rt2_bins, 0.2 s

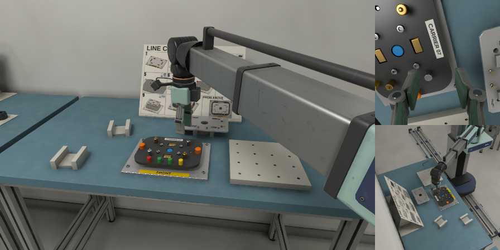R 486 -674 933, 0 0 -100, -25 -97 0, 45. Base. Camera 385 -22 1279, 12 -88 -46, -99 -14 0

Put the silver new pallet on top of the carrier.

0 109 97 127 129 127 149 121 128 128 128
